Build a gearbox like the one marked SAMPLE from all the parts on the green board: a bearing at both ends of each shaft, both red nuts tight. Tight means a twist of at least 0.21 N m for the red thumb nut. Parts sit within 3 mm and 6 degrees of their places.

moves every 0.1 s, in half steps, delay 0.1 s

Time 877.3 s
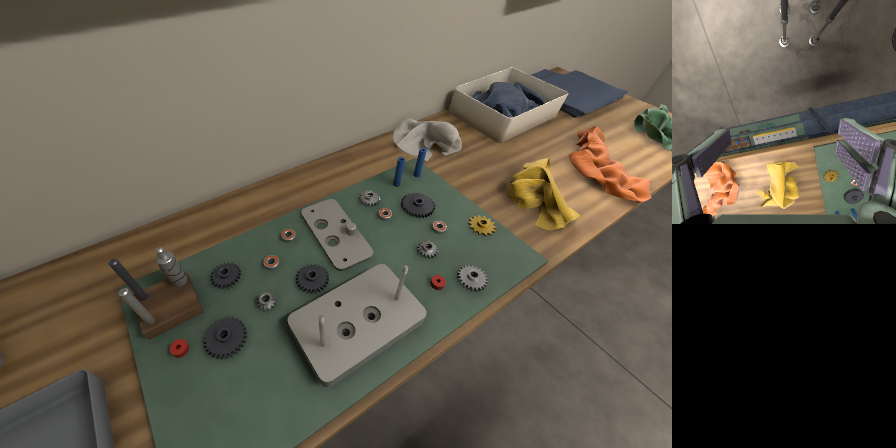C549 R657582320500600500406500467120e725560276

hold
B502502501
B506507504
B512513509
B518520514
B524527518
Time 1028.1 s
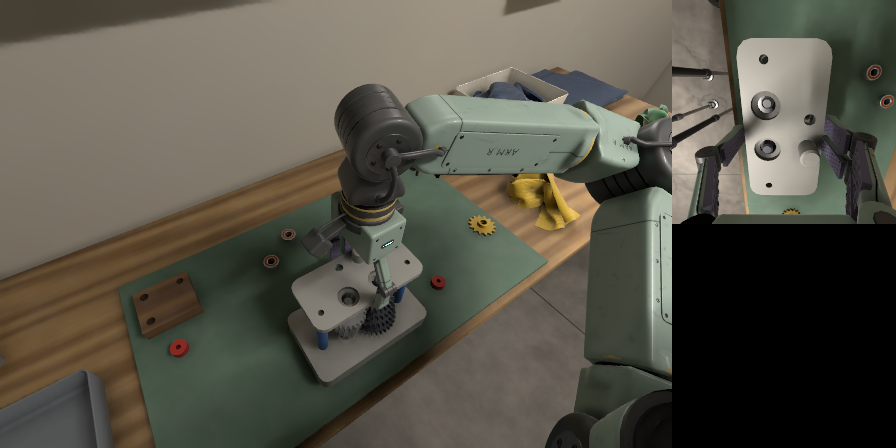C549 R511606321500600500446500584092e598565334

R500508500
R500508500
R500508500
R500508500
R500508500
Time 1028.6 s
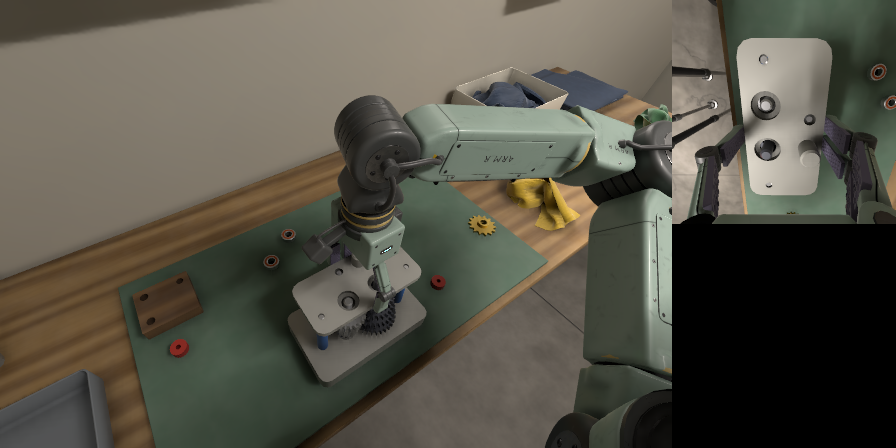C549 R511608321500600500446500584092e598566335

R500506500
R500504500
hold
hold
hold
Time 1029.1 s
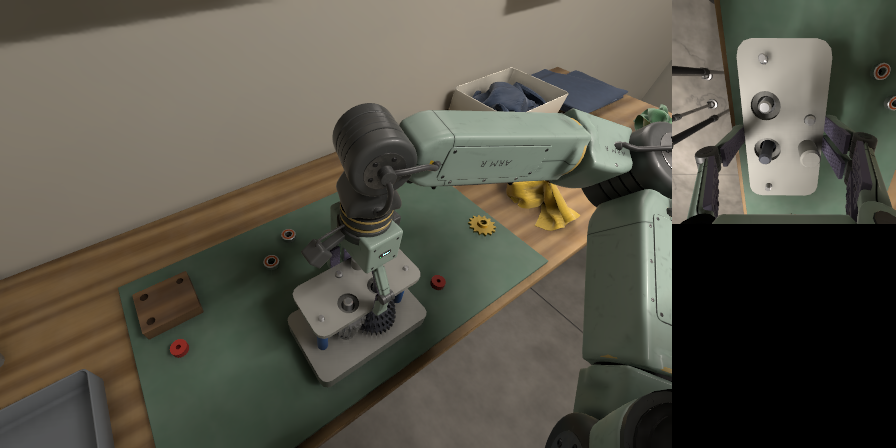C549 R511610321501600500446500584092e598566335

R500500500
R498500501
R497500500500498503500
R498500497
hold
R502500499498502501500
R503500498
R504500499500504500500
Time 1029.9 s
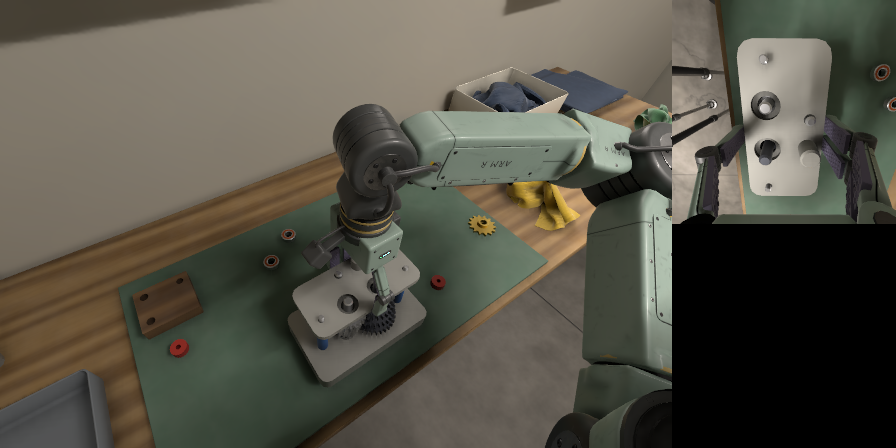C549 R511610320500600500446500584092e599567335

R503498500
R502498503500502500500
R501496502
R500496503500500500500
R498496501500498500500
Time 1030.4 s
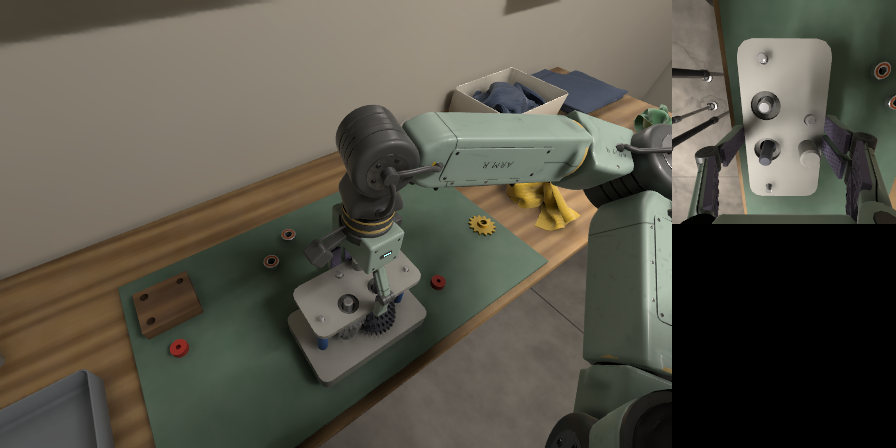C549 R511610321500600500447500585092e599567335

R497498500
hold
R499498498
R502498499
hold
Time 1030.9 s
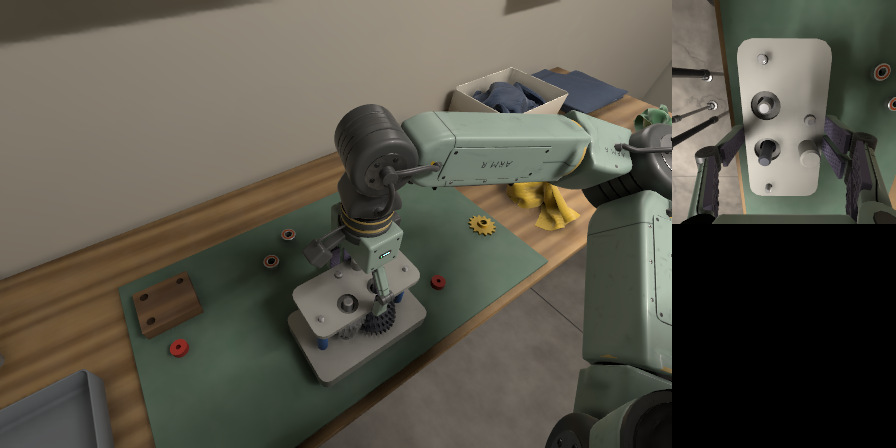C549 R511610321500600500446500584092e598567335

hold
hold
R500500500
R500502500
R500504500
R500502500
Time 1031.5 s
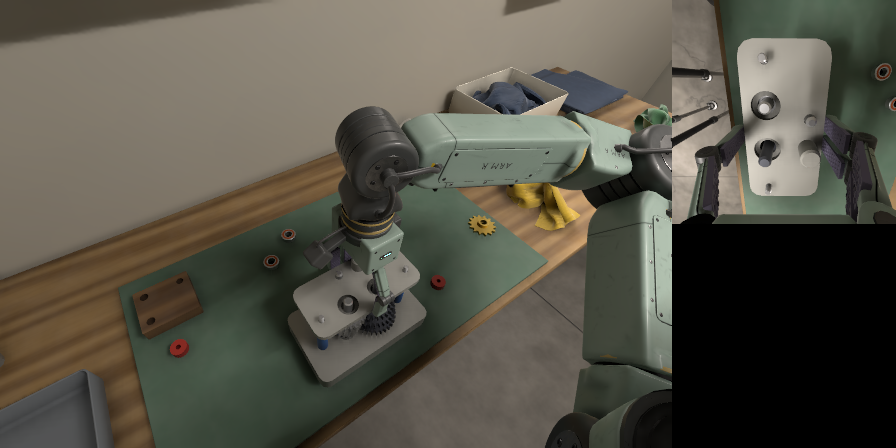C549 R511611321500600500446500584092e599567335

R500500500
hold
hold
R500500500502500499514
R500500500502500499507
hold
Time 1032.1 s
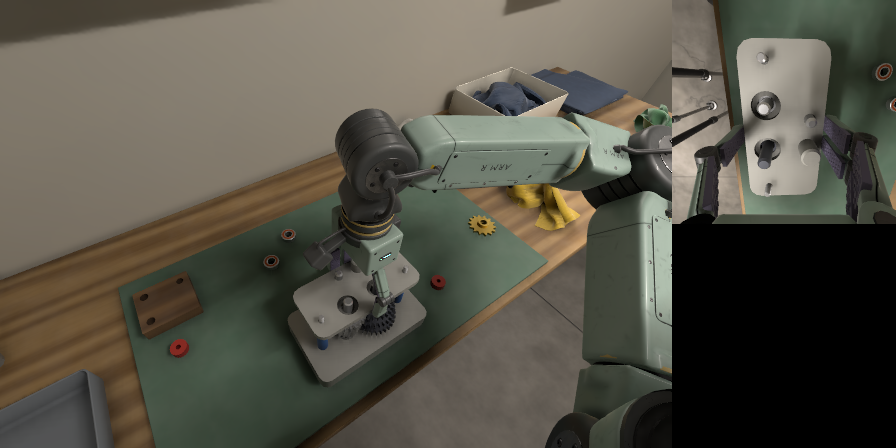C549 R511611321500600500446500584097e598567335

hold
R500496500
R502488499
R503470500
R504448502500496500500
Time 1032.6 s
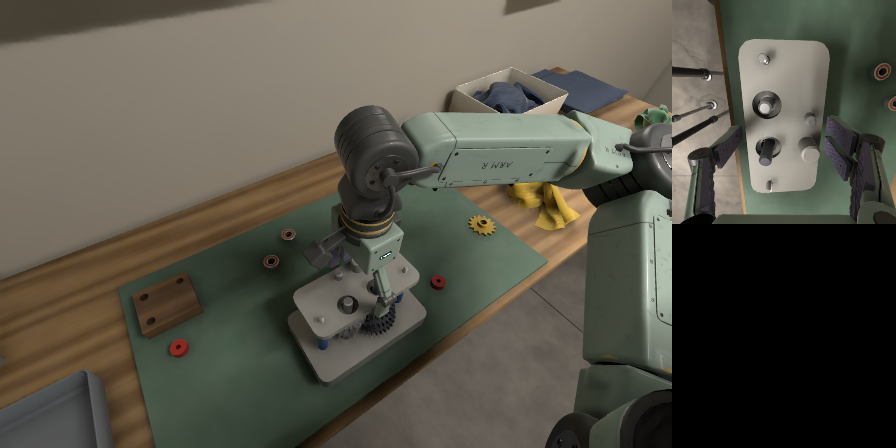C549 R511609320500600500446500584099e598566335

R519436509500490500500
R543440518500484500500
R569458529500480500460e560498471
R586476536500476500460e581496455
R596498539499472498460e593498444
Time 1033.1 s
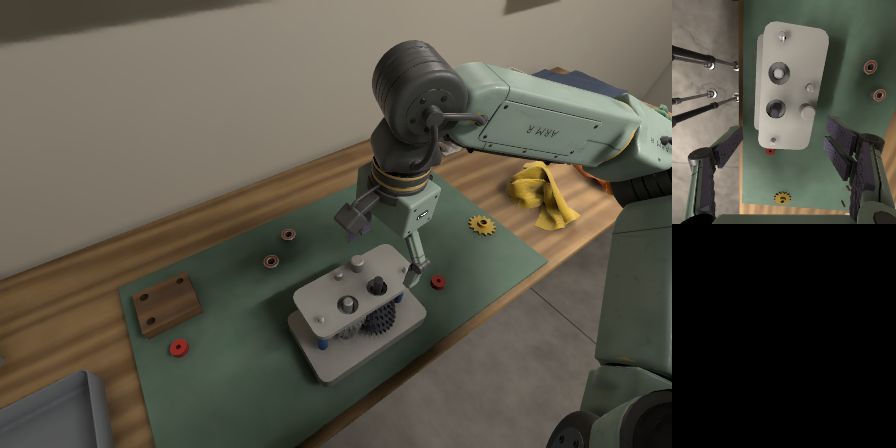C549 R524596326499600500434499575094e610564328

R596516539499470498460e589504439
R590534538499470498460e582512440
R586548536502470499462e577516439
R575562531502470499500e566514441
R562576527502472499500e553520451
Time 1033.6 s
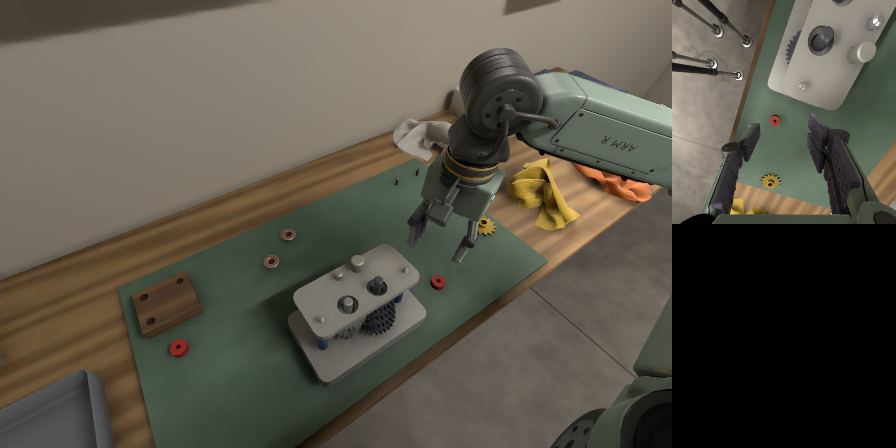C549 R545604335500600500418500557056e628567316

R547586520500474500500e539538469
R529588513500476500500
R516576505502482499500
R506554501
R500534500
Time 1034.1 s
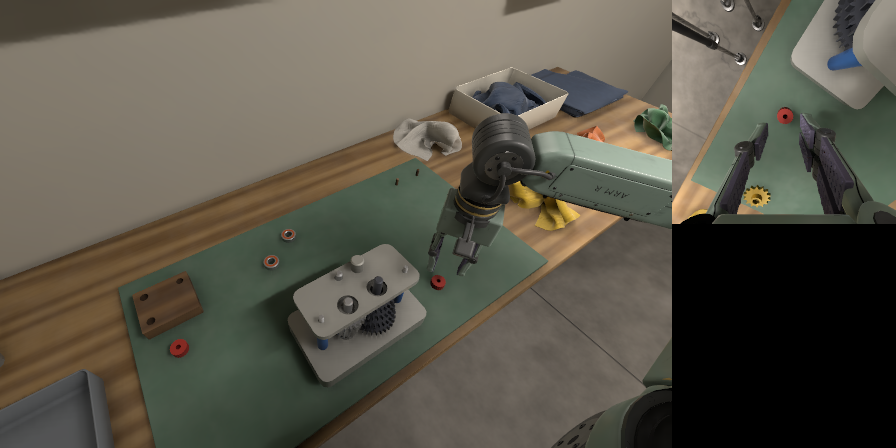C549 R554625339500600500408500539040e638578309

R500516500500500500500
R500506500
hold
hold
R497506500
R496516498
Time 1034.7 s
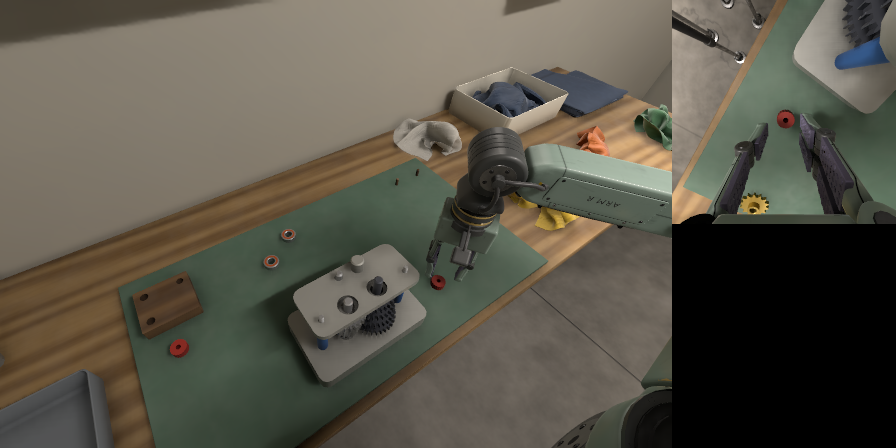C549 R554628339500600500408500539040e638579309

R496530498
R499538498
R500532500
R501524502500500500492
R500514500
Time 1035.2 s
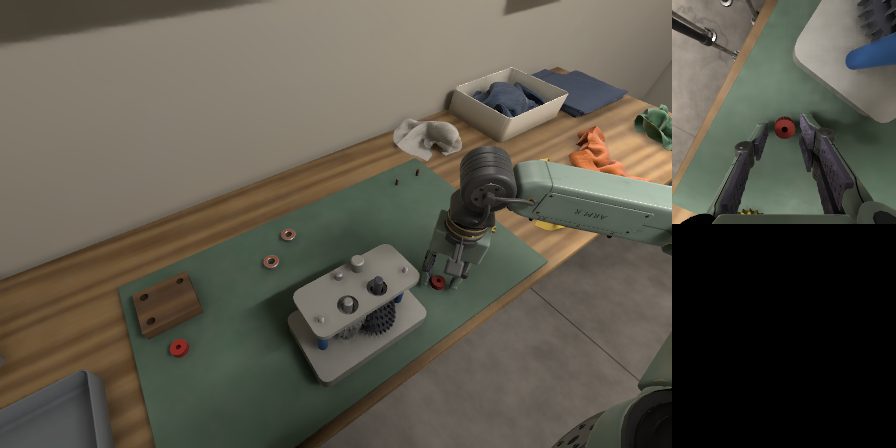C549 R553636339500600500408500539040e638583310

R500508500
hold
hold
R500500500500500500484
hold
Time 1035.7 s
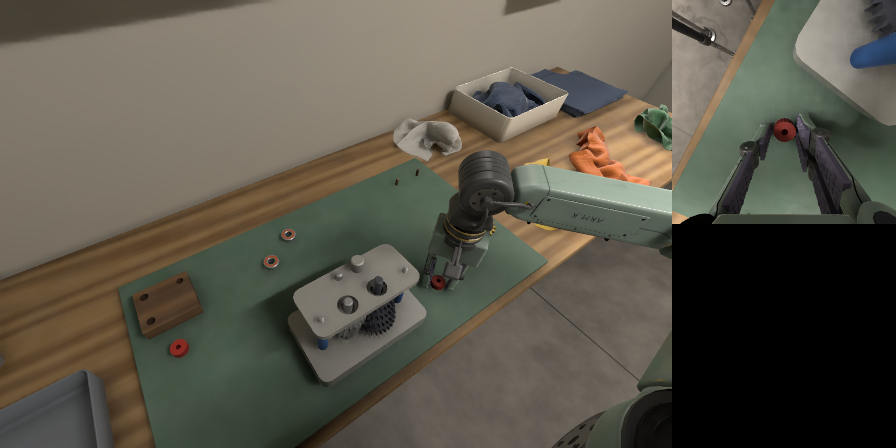C549 R553637339500600500408500539029e639583310

hold
hold
hold
hold
R500498500
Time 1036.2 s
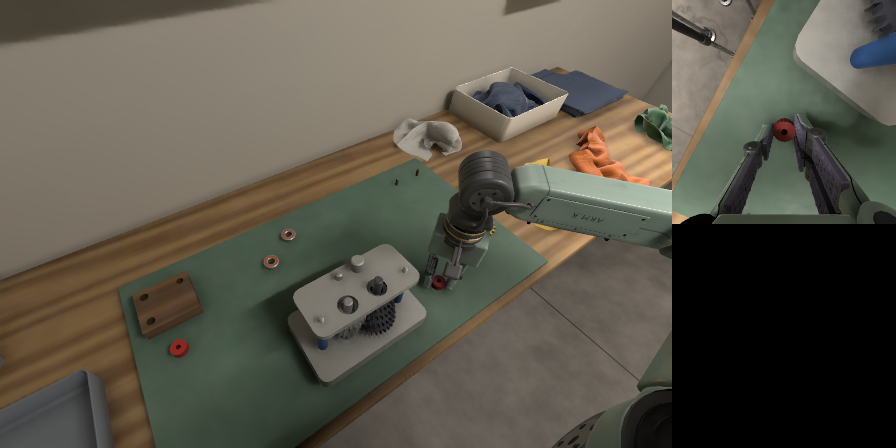C549 R553637339500600500408500539026e639583310

R500486500
R500470500
R499442498
R495418496
R485402493
